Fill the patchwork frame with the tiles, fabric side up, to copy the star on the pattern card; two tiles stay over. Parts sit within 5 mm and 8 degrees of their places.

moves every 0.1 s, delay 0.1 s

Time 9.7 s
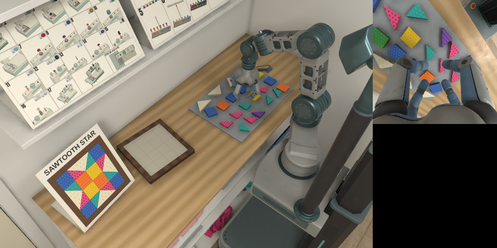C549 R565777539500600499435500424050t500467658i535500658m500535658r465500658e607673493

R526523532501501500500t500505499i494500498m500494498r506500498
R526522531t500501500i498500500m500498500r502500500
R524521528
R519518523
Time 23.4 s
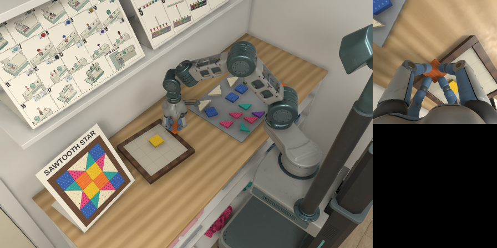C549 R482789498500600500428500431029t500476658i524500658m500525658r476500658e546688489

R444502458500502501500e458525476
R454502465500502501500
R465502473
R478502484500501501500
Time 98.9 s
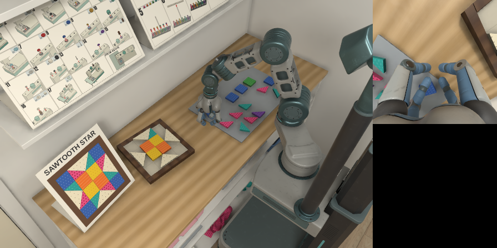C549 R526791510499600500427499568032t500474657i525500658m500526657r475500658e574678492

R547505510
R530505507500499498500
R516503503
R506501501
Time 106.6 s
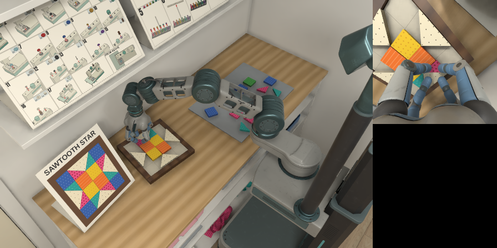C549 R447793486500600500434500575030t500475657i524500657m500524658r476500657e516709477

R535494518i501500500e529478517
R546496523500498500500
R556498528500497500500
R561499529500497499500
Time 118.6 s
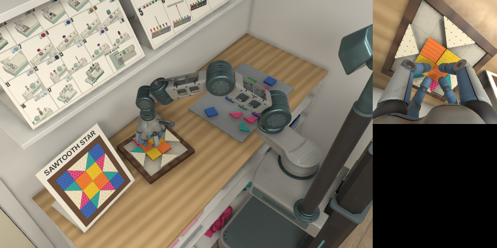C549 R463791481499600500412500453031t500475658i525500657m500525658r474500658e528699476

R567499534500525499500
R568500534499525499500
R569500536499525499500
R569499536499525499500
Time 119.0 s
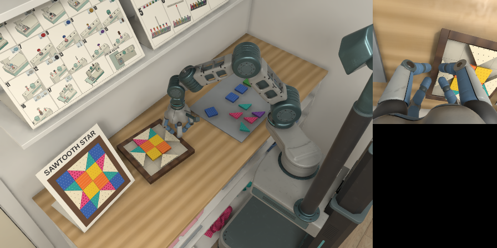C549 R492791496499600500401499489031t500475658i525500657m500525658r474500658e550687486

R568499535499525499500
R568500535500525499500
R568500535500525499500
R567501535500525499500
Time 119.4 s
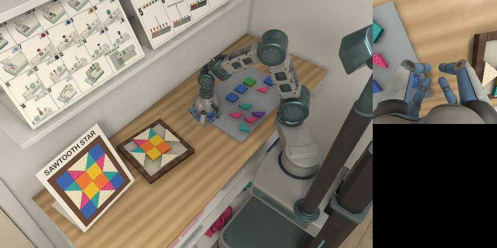C549 R522790511499600500403499526031t500475658i525500657m500525658r474500658e572679492

R563502533499523499500
R558504530499521499500
R547505524500518499500
R536505519500514499500e521501506
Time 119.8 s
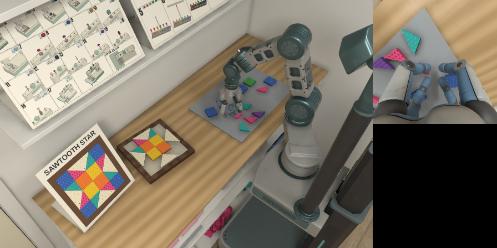C549 R548792524499600500418500557031t500475658i525500657m500525658r474500658e590676496

R523504512500508499500
R513502507500504500500
R504501503
hold
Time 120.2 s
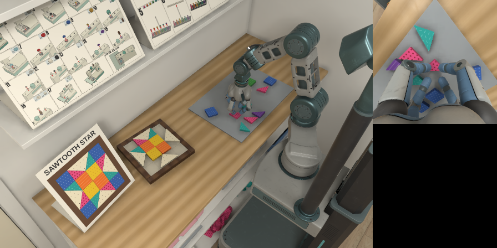C549 R557793529499600500425500566031t500475658i525500657m500525658r474500658e597676498

hold
hold
R500507500
R500514500
R500515499500500499500
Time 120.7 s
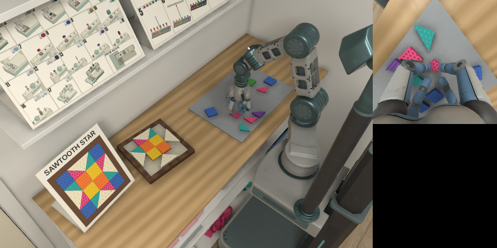C549 R557794529499600500424500566031t500475658i525500657m500525658r474500658e596676498

R499510499
R500505500
hold
hold
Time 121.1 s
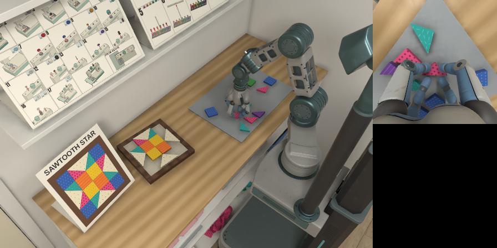C549 R557799529500600500424500565031t500475658i525500657m500525658r474500658e593678501

hold
Rt500506500i495500500m500494500r505500500
hold
Rt500506500i495500500m500494500r505500500
Rt500498500i495500500m500494500r506500500
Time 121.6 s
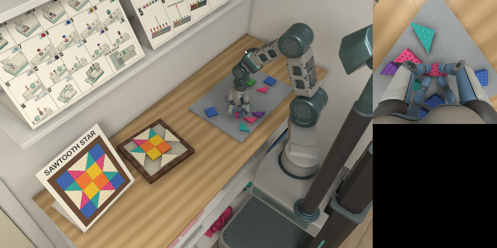C549 R557799529500600500424500566024t500479658i522500658m500521658r477500658e593678501

Ri495500500m500494500r505500500
Ri494500500m500499500r506500500
Ri494500500m500500499r506500500
Rt500502499i498500499m500495498r502500499
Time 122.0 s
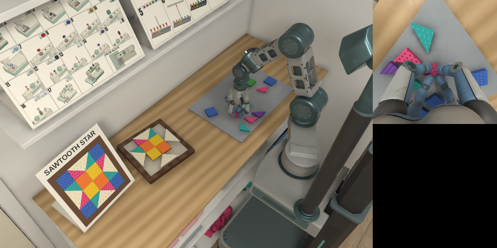C549 R557799529500600500424500566022t500477658i518500658m500518659r483500658e593678501

Rt500505498i494500497m500491496r506500496
Rr506500496
Ri494500497
hold
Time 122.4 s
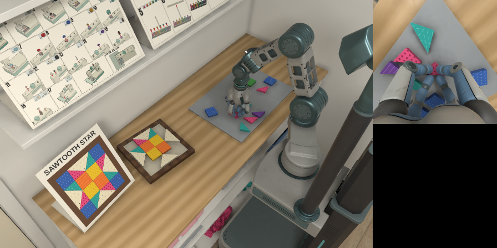C549 R557798529500600500424500566018t500481656i518500658m500518658r484500657e593678501

hold
hold
R501493499
R500485498
R495484496501498500500
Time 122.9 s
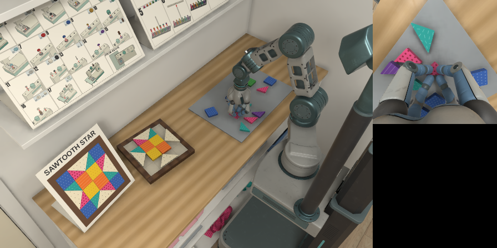C549 R557798529500600500425500566017t500480657i518500658m500516657r484500657e594677500

R488488492500495500500
R477493485500491500500
R465497477500486500500
R453499468500481499500
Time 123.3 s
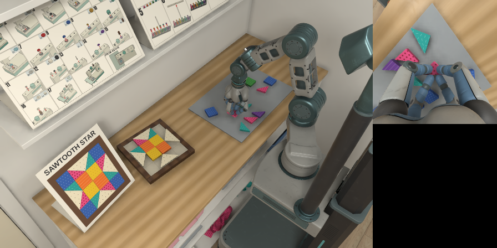C549 R552792525500600500420500560017t500480657i518500658m500515657r485500657e594676496

R445499461500478500500
R439497457500475500500
R436495455500474500500
R434495454500473500500
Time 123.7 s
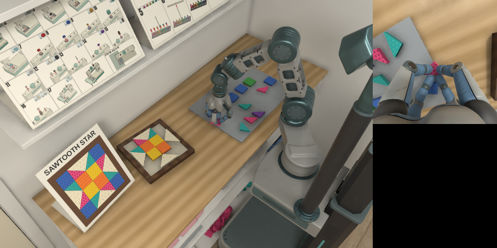C549 R529791509501600500405500531017t500480657i518500658m500515657r485500657e579677492

R434496454499473501500
R434498454499473501500e453518483
R434500455500473501500
R435501454500473501500
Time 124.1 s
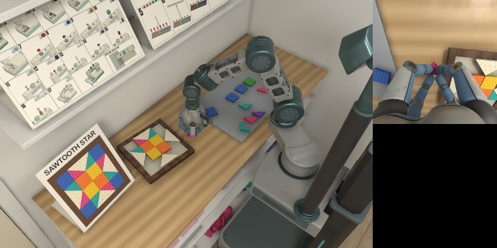C549 R500790490501600500400501491017t500480657i518500658m500515657r485500657e558682485

R435501455500474501500
R439501458500476501500
R444502462500478501500
R454503468500481501500
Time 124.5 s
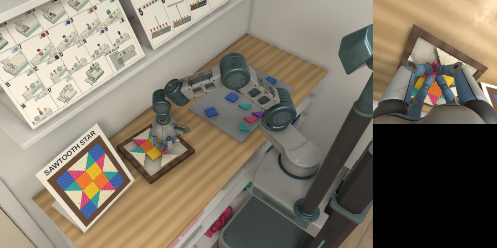C549 R473790471501600500411501454017t500480657i518500658m500515657r485500657e537692474

R465503476500485501500
R478501486500491501500
R488501493500496501500
R495500497
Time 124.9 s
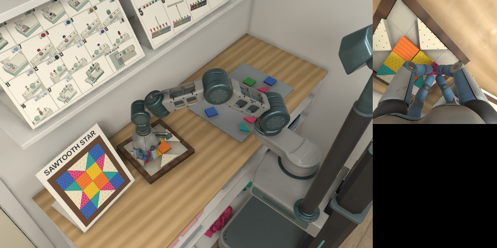C549 R457791460501600500424501435017t500480657i518500658m500515657r485500657e524700466

hold
R500500500500500501500
hold
hold
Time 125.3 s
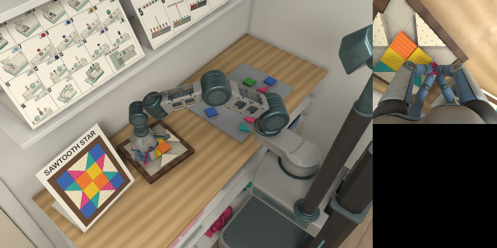C549 R455791459500600500425500434017t500480657i518500658m500515657r485500657e523701466

R501503501
R501506500
R500508500
R500507500
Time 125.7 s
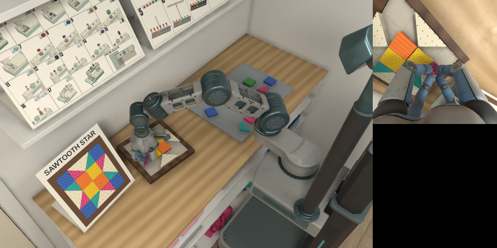C549 R456792459500600500425500434017t500480657i518500658m500515657r485500657e523701466

R500505503
R500503504
R499503503
R499503501
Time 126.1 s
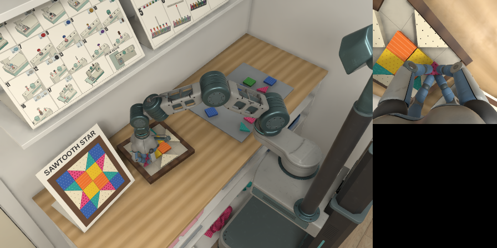C549 R456795460500600500425500434017t500480657i518500658m500515657r485500657e522702466

R500502500501499500500
hold
R500500500500500500500
hold
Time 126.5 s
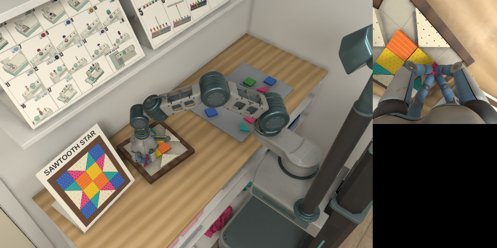C549 R455796460500600501425500433017t500480657i518500658m500515657r485500657e522703466

hold
R501499500
R501498500
hold
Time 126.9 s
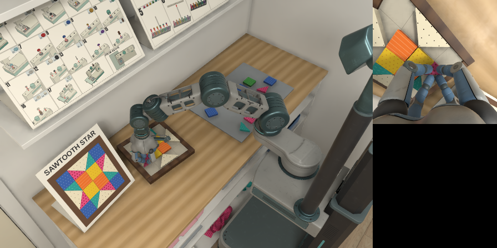C549 R455796460500600500425500434017t500480657i518500658m500515657r485500657e522703466

hold
hold
Rt500502499i495500497m500496498r503500498
Rt500501499i498500498m500500499r499500499
Rt500499500i502500499m500505500r495500500
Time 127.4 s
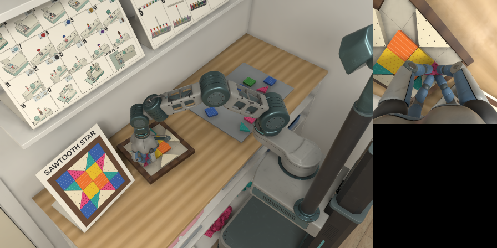C549 R456795460500600500425500434017t500479657i518500658m500515657r485500657e522702466

Rt500499501i504500500m500507501r493500501
Rt500498501m500507501
hold
hold
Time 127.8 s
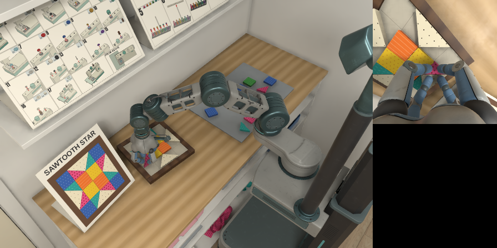C549 R456795460500600500425500434024t500478658i522500657m500521658r479500657e522702466

hold
R501495500t500497500i503500500m500503500r496500500
R505490502500501500500
R515489506500504500500i503500500r497500500
R525491512500507500500
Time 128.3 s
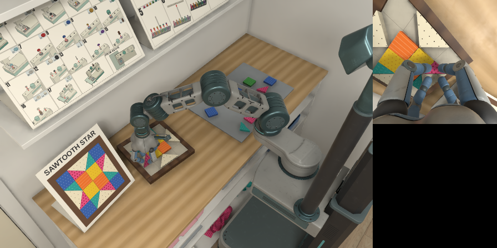C549 R456793460500600500425500434030t500475658i524500658m500524658r476500657e523701466

R539494518500510500500
R553497524500513500500e543478521
R565498529499516500500e551474524
R572499533499518499500e556473524
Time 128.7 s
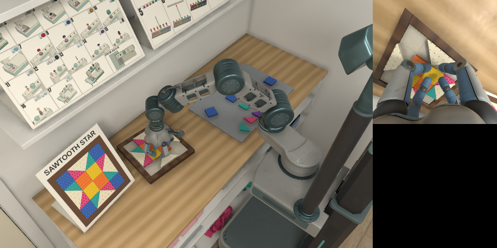C549 R472791467499600501416500446032t500475658i525500658m500525658r475500657e537692473

R575499533499518499500
R576499534500519499500
R577500535500519499500
R577500535499519498500
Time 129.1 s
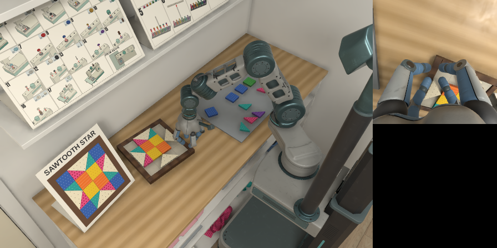C549 R504790482499600500404499471032t500475658i525500658m500525658r475500657e562681482

R576500534499519499500
R575500534500519499500
R571502532500518499500
R565504530500516499500e549498504
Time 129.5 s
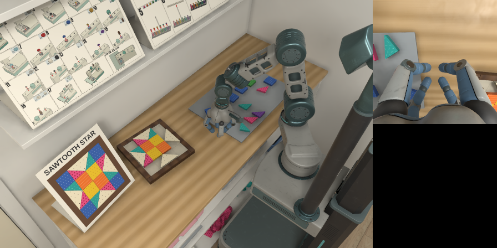C549 R537790496499600500400499499032t500475658i525500658m500525658r475500657e588674487

R554505524500513498500e540502502
R542505518500510499500e529503500
R525504512500507499500
R513503507500504499500
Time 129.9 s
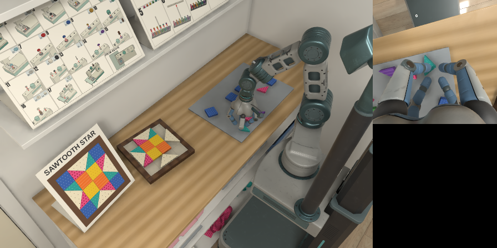C549 R561793506499600500402499519032t500475658i525500658m500525658r475500657e606674488

hold
hold
R500500500500500500500
hold
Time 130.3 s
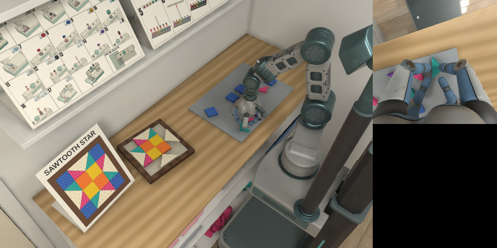C549 R565793508500600500402500522032t500475658i525500658m500525658r475500657e608674488

R500501500
R500507500
R500513500
R500513501
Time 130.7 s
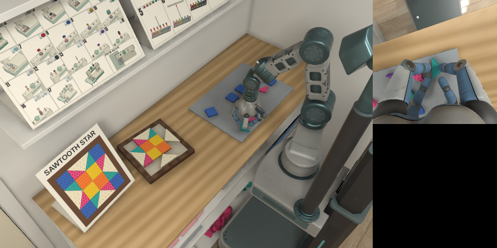C549 R565795508500600500403500522032t500475658i525500658m500525658r475500657e607674488

R500509500
R500505500
hold
hold
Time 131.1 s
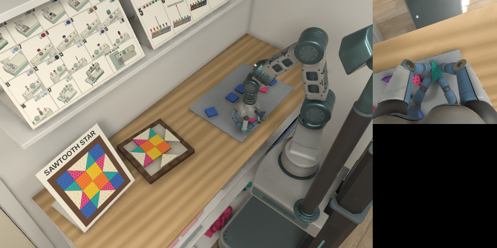C549 R565799508500600500402500522032t500475658i525500658m500525658r475500657e603675490

hold
Rt500505500i495500500m500494500r505500500
hold
Rt500505500i495500500r505500500
Rt500506500i494500500m500494500r505500500
R500500500t500505500i494500500m500494500r505500500
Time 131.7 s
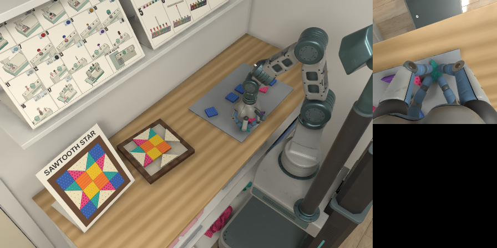C549 R565799508500600500402500522023t500479658i522500658m500521658r479500658e603675490

Rt500506500i494500500m500494500r505500500
Rt500501500i494500500m500494500r505500500
Rt500503498i496500498m500496498r503500498
Rt500505497i493500496m500493496r506500497
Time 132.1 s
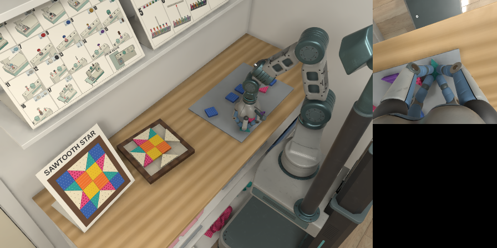C549 R564798508500600500402500522016t500483659i518500659m500517659r483500659e604675490

hold
hold
R500493500
R499485499
R495484497500501500500
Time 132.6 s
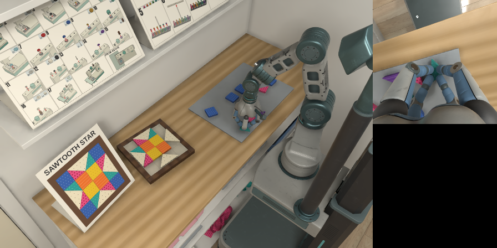C549 R564796508500600500403500522016t500483658i518500658m500517658r483500658e604675489

R487488494500502500500
R474493487500505500500
R462497480500507500500
R449498473500509500500e467508497
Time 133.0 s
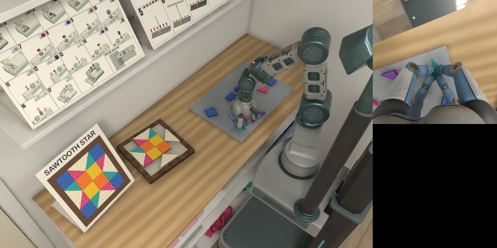C549 R557792504500600500404500527016t500483658i518500658m500517658r483500658e605674487

R439497468500511500500e460512495
R433495465500513500500
R429494463499513500500
R427496462499513501500
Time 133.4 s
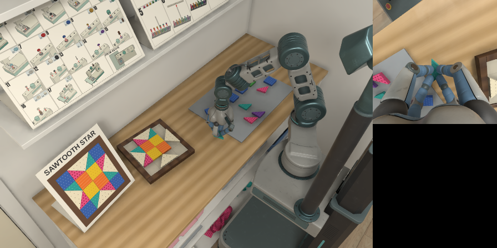C549 R530790490501600500410500544016t500483658i518500658m500517658r483500658e587678486

R427498462500514501500
R428500462500514501500
R428501463500513501500e443523482
R433501465500512501500e446525481
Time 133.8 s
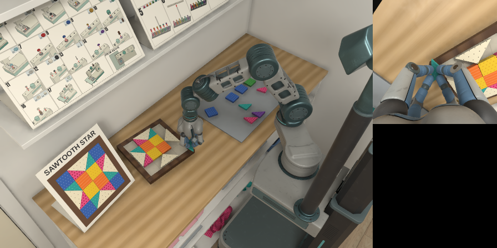C549 R498789474501600500421501561016t500483658i518500658m500518658r483500658e562685480

R439502468500512501500e451524481
R449502474500510501500e459521483
R461503480500507501500e469517486
R476502488500504502500e481511491
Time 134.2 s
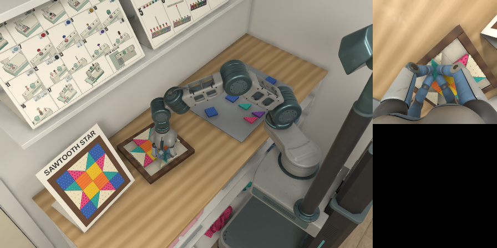C549 R474790461502600500431501573016t500483658i518500658m500518658r483500658e540695472

R487501495500502502500e492505496
R495500499500501501500e498502499
hold
hold
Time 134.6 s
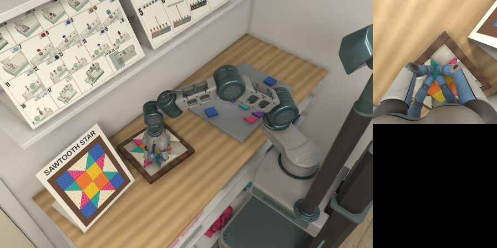C549 R468791459500600500434500575016t500483658i518500658m500518658r483500658e534699470

hold
hold
R500503500500501500500
R500507500
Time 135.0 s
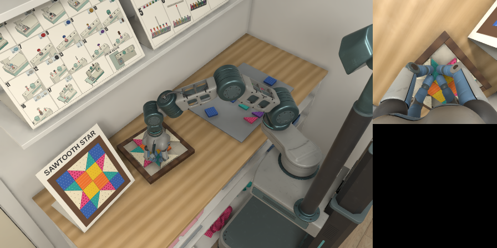C549 R468791459500600500434500575016t500483658i518500658m500518658r483500658e535699470

R500508500
R501507501
R502505502
R502504503
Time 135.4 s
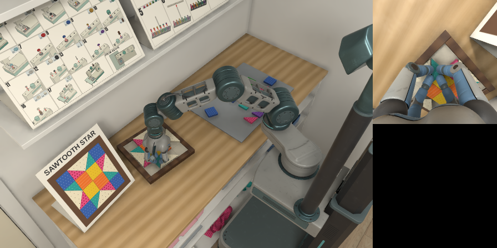C549 R469794459500600500434500576016t500483658i518500658m500518658r483500658e534700470

R501503502
R501503501
hold
R500501500
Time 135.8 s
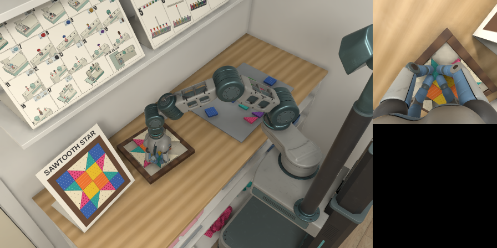C549 R469795460500600500434500576016t500483658i518500658m500518658r483500658e534700470

hold
hold
Ri493500497r505500497
Rt500503498i496500497m500495497r503500497
Rt500499499i500500498m500500498r499500499
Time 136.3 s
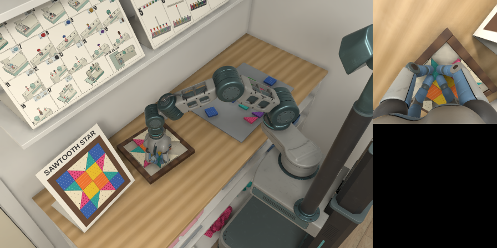C549 R469795460500600500434500576016t500483658i518500658m500518658r483500658e534700470

Rt500496500i502500499m500503499r496500500
Ri503500500m500504500
Rt500496500
Rt500499500m500502500
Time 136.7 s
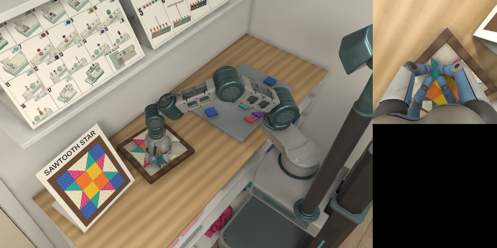C549 R469795460500600500434500576022t500480658i520500657m500520657r480500657e534700470

hold
hold
R501494501t500496500i504500500m500504500r496500500
R504489503500501500500
R511489509500503500500r496500500
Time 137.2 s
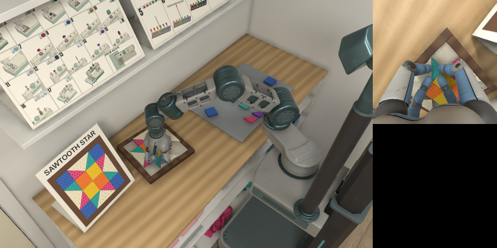C549 R469794460500600500435500576027t500477657i523500658m500523657r477500657e534700470

R519492517500505500500
R529494527500508500500
R538496535500511500500
R546498542500513500500
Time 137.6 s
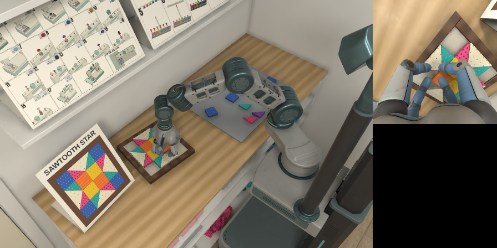C549 R479791469500600500442500581031t500475657i525500658m500525658r475500657e542694475

R551499546500514499500e544486524
R554499548500514499500
R555500549500514499500
R555500549500515499500
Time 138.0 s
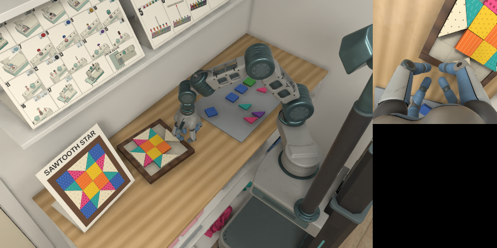C549 R502790489499600500460499592032t500475657i525500658m500525658r474500657e560687484

R555500549500515499500
R555500550500515500500
R554500550500515500500
R554500549500515499500
